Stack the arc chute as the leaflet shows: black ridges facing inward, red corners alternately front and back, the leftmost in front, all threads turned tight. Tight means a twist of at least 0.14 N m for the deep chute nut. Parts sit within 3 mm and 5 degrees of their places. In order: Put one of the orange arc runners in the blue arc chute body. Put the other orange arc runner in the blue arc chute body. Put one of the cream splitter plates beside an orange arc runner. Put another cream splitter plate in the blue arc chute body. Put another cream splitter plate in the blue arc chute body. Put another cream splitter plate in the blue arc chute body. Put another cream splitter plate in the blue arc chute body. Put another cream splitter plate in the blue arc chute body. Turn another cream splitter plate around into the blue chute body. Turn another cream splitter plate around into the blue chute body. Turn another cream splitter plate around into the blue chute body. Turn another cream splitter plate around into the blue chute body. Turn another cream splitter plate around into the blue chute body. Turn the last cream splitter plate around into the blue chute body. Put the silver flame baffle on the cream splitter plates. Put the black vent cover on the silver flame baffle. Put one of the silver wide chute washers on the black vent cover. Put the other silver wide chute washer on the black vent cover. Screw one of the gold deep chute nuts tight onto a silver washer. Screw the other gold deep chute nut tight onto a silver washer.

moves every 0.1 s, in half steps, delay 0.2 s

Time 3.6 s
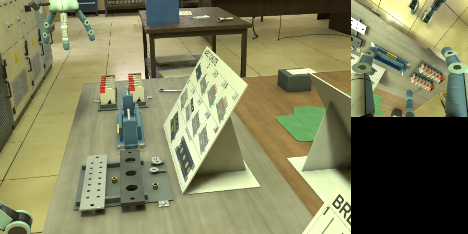C522 R416559563499600500482500598142t500418647i571541647m429541647e338464542

hold
B505500499
B518499496
B534498493
B545497491
B547497491
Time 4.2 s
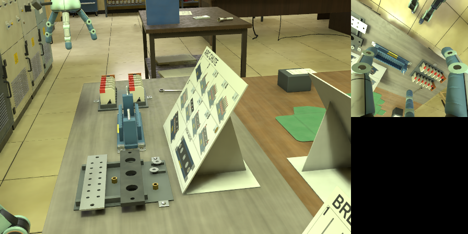C522 R420558563500600500483500599142t500418647i571541647m429541647e341464542

B541497492
B527498494
B510499497
hold
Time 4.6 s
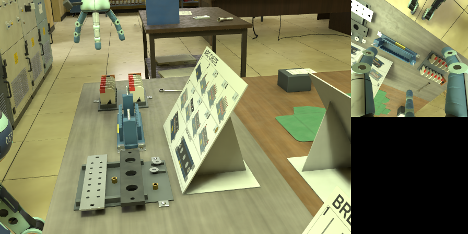C522 R442559563499600500486500599142t500418647i571541647m429541647e361463543

hold
hold
hold
hold
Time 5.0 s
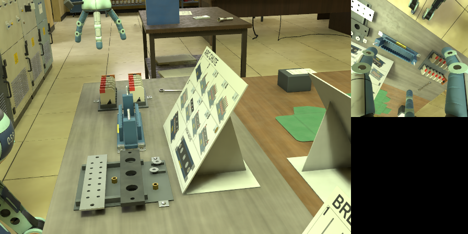C522 R441559562500600500486500599142t500418647i571541647m429541647e363464543

hold
R499500502500502500500t500501500i499500500m501500500
R498506517500512500500t500512500i490494500m510494500
R495512535500522500500
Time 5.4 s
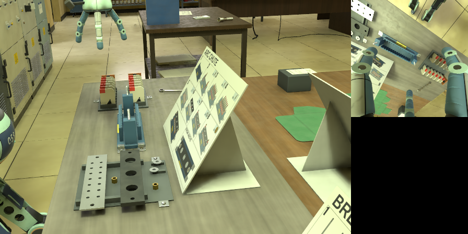C522 R442559563499600500486500599142t500418647i571541647m429541647e363464544

R493516550500532500500t500510499i491495499m509495499
R491520560500540500500t500507499i491495499m509495499
R490524569502544499500t500506500i490495500m510495500
R487526576502548499500t500505500i490494500m510494500
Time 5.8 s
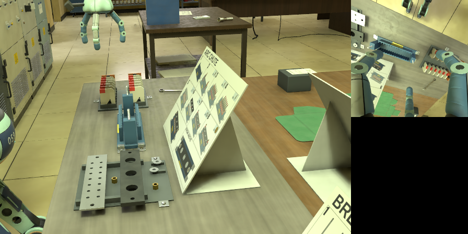C522 R440562571500600500506500600121t500431647i559534647m441534647e365464545

R488526580502552499500t500506500i489494500m511494500
R489526582502554499500t500507500i490494500m510494500
R487526582502554499500t500508500i490494500m510494500
R487528582502554499500t500509500i490494500m510494500
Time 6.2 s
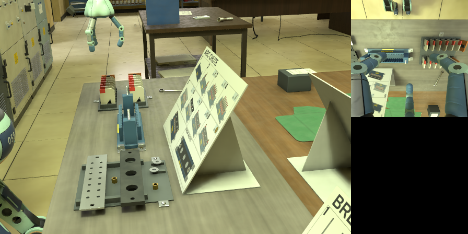C522 R438567588500600500542500591096t500439646i546527647m454527647e369465549

R487528582502554499500t500509500i490494500m510494500
R487528582502554499500t500509500i490494500m510494500
R488528584502556499500t500511500i490494500m510494500
R488528584502556501500t500512500i489494500m511494500
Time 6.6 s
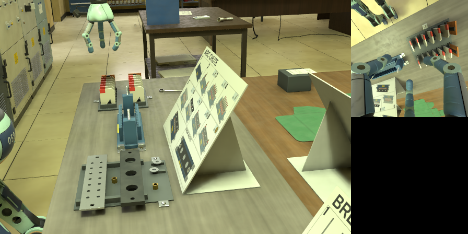C522 R434574606500600499575500566071t500450646i535520647m465520647e374468556

R489526582502554501500t500512500i489494500m511494500
R487528582502554499500t500512500i491495500m509495500
R487528582502554499500t500512500i495497500m505497500
R487528582502554499500t500512500i497498500m503498500
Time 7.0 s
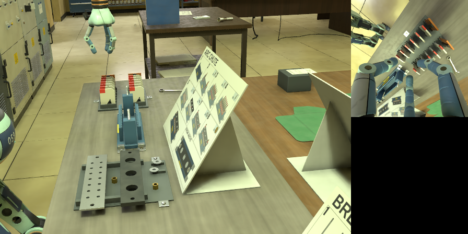C522 R431580625500600499596501529042t500465647i522513647m478513647e380473567

R489528582502554499500t500503499i494496498m506496498
R488528580502552499500t500509496i485491493m515491493
R489534567502544499500t500503499i497498498m503498498
R492540554502536499500t500509497i493496496m507496496
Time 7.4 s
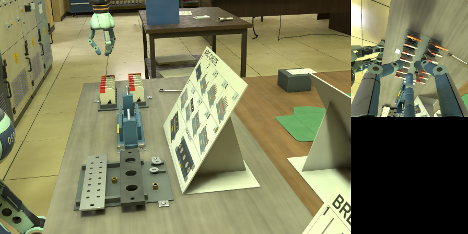C522 R428586643500600499599500488025t500476646i516509646m484509646e383480579

R495546536502526499500t500499503i509505504m491505504
R496548524502516499500
R499544513502508499500t500496502
R499538504i503502501
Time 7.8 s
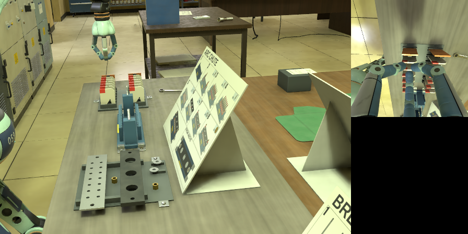C522 R426595653500600499593500464016t500481645i513507644m487507644e386488589

R500522500
hold
hold
R500520500
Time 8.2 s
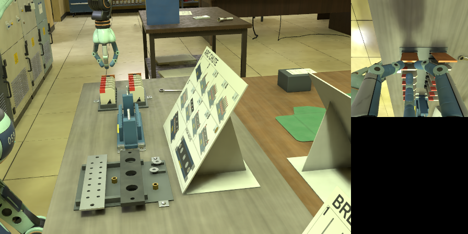C522 R426602654500600500593500462026t500479646i518510646m482510647e388492592

R501540502
R501546502
R501544502
R500534506
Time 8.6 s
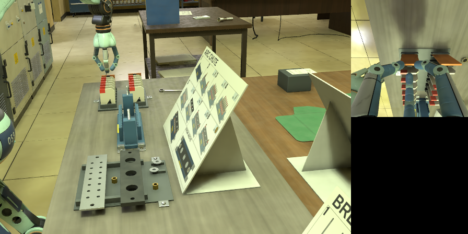C522 R426607655500600500593500462026t500479646i518510646m482510647e389493593

R499524511t500504500i496498500m504498500
R498516509
Rt500504500i496498500m504498500
R501502496t500504500i496497500m500501500
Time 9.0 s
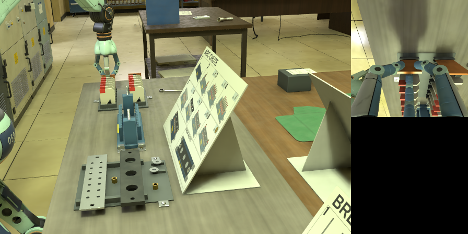C522 R426614656500600500593500462022t500481646i516510647m484509647e390498597

R500502492t500504500i496497500m500500499
R500502494t500504500i496497500m499501500
Rt500505500i500501499
Rt500505500
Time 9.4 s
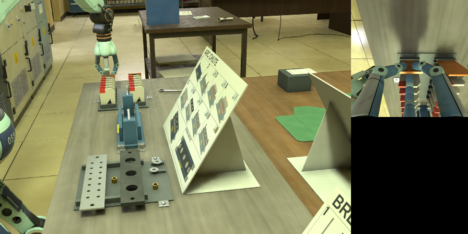C522 R426615656500600500593500462014t500485647i513506647m487508646e390498597

Rt500506500
Rt500507499i500501500
Rt500506497i495497498m504497498
Rt500512492i486492492m514491492
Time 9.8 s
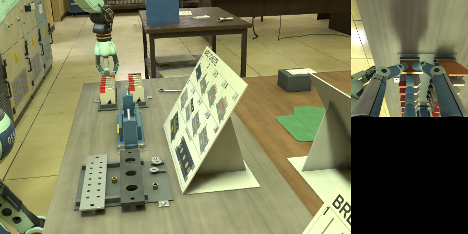C522 R426615656500600500593500462013t500488648i513507646m486509646e390498597

Rt500518488i478488486m522486485
R501498498t500519488m522486484
R501478498i485497492
R501454496i487499493m522485484
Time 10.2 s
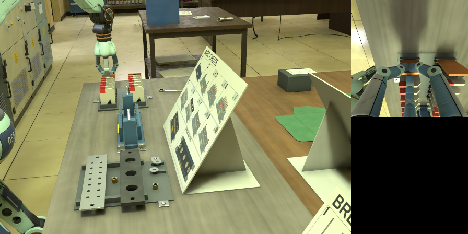C522 R426615656500600500593500462005t500490646i507500642m487509646e390498597

R501426498m522484484
R500404500i486499493m522482483
R501394496
R505392482t499516490i486500493m521481483
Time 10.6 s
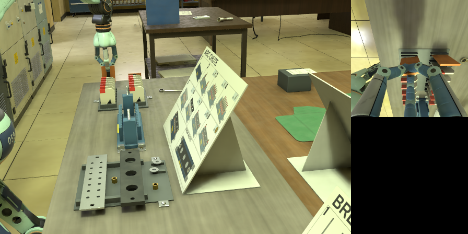C522 R426603655500600500593500462004t500492645i506501642m488510646e388493593

R519418447
R531448415t499516490i486501493m520480483
R538478396t499516490i485502493
R541492390
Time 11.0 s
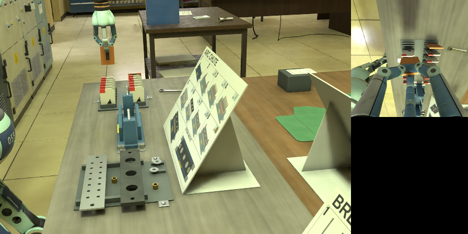C522 R429583647500600500593500463004t500492645i506501642m487510646e384483584

R540498388t499516490i486503494m521480482
R541500390
R541500390t499516491i486504495m521479482
R541500390t499516491
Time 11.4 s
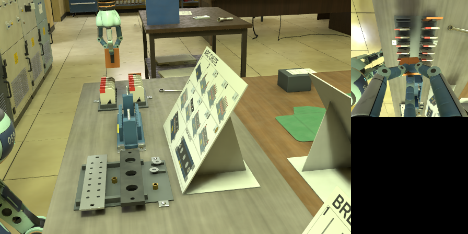C522 R438581623500600501593501462004t500492645i506501642m487509646e384477570

R540500388t499515491i487505495
R541498392t499515490
R540498394t500516490i485493489m523486484
R538502396
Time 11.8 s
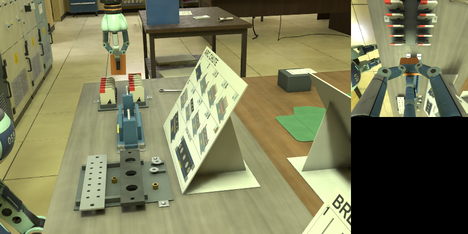C522 R448581599500600501593501462004t500492645i506502643m486509646e384473560

R528518420
R519534447
R510544477
R503544495
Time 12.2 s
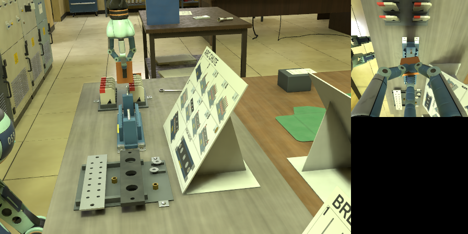C522 R455584579500600501593501462004t500492645i506501642m487510646e386473553

R500526500m521484485
R498508501
hold
hold
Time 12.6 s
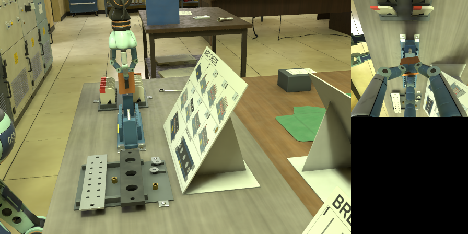C522 R456591577500600500593500462004t500492645i506501642m487510646e390476553

R501512504497512495500
R500526506494524493500
R499534504495518495500
R500536500
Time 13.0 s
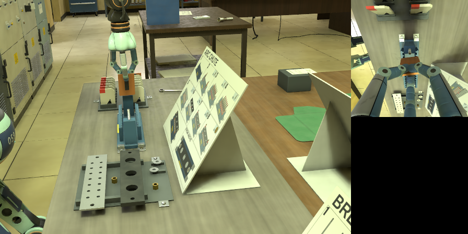C522 R456594577502600499590498457004t500492645i506501642m487510646e391476554

R500530500
R500522500
R500518500
R500516500
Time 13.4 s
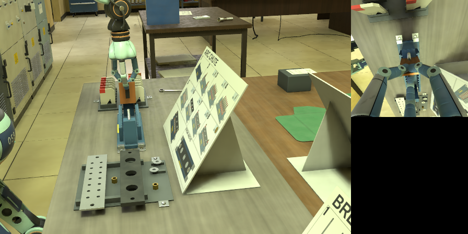C522 R456601578503600497588496452004t500492645i506501642m487510646e394478556

R500508500
hold
hold
R500512500
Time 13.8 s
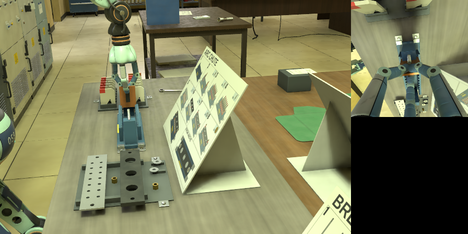C522 R456604578503600497588496452004t500492645i506501642m487510646e396480557

R500526500499500498500t500512493i488495492m517487489
R500520500t500504498i496498498m506495497
R498508501t500499500i501501500m499500500
Rt500497500i503502500m497502500
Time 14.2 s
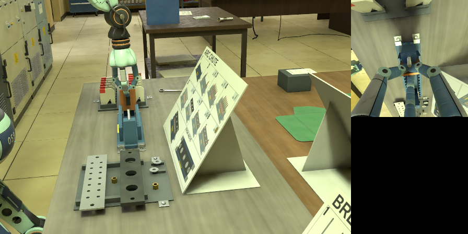C522 R456607578504600496588495452005t500492645i506500642m487511646e397481557

Rt500496499i503502500m497502499
hold
Rt500495500i504503502m500499500
Rt500495501i505505503m501497501
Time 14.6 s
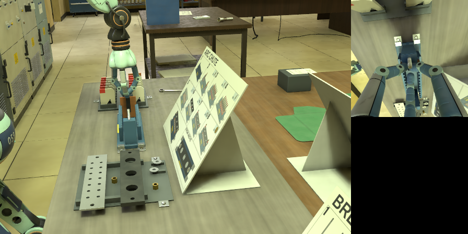C522 R456607578504600496588495452012t500488645i509502642m484512646e397481557

R500496500t500493501i507506503m499498500
R500474500502500501500t500495501i506505502m498499500
R501454504503500505500m498500500
R500452531503498505500i502502501
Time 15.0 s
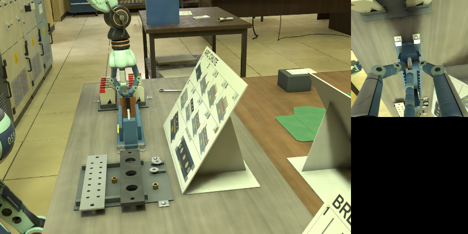C522 R456606578504600497588495452020t500481646i515507645m484510646e397481557

R499460565505498505500
R499478589503496503500
R500494606501496502500
R499500612501496502500
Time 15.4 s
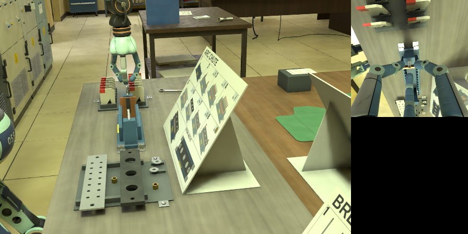C522 R455597587501600500588499453025t500480646i518510646m482510646e394479558

R497500613502494499500
R499500610502494499500
R499500610
R499500610502496499500
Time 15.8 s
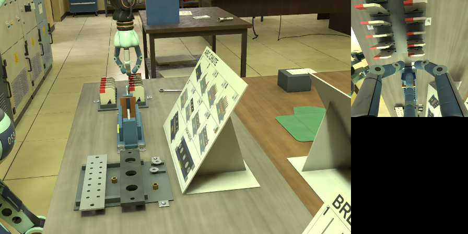C522 R455596612500600500590500457025t500480646i518510646m482510646e396483568

R499500610502494499500
R499500612
R498502608500496500500
R499506604500494500500
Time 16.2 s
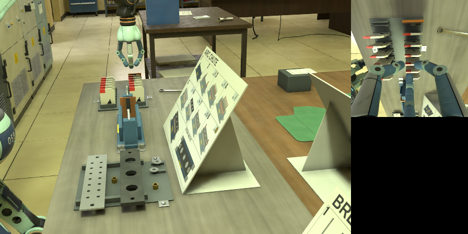C522 R454596636500600500592500460025t500480646i518510646m482510646e398492581

R499510589502496499500
R500524554
R499536521
R501526504
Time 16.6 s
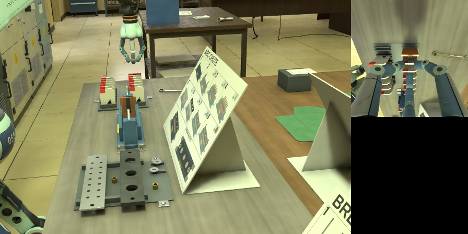C522 R453598657500600499593500462025t500480646i518510646m482510646e400505594

hold
hold
R499500498
hold
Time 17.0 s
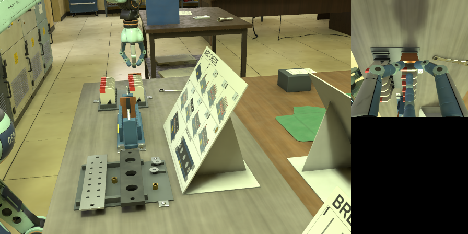C522 R453603658500600500593500462025t500480646i518510646m482510646e401508597

R500504500
R501518502
R501536502
R501542502
